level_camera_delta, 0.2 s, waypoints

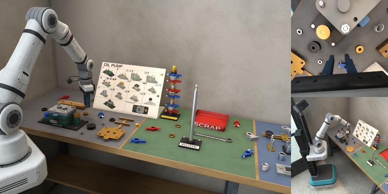R -305 560 1351, 0 100 0, -48 0 88, 28. Base. Camera 1459, 1 35 94, 100 -3 0

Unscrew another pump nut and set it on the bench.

R365470514500630501500
